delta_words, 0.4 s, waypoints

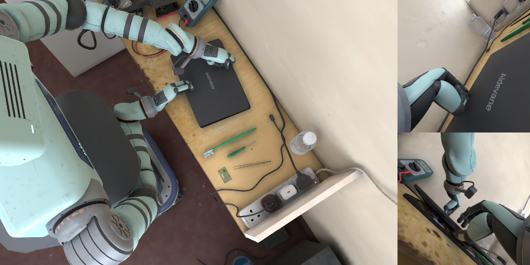R -33 1212 375, 76 56 33, 52 -83 22, 14, tips 13 25 104, 20 52 105, 5 51 105. L 86 1221 448, 39 92 -6, -91 40 12, 0, tips 18 -37 67, 15 -39 104, 5 -37 62. Base. Camera 1242, 0 98 19, 100 0 0

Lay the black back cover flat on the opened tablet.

R left 13 down 1 near 6 tipaway 0 close 3t500503500i500500500m500500500 L down 2 near 1t500500500i499498500m500500500 B500500500
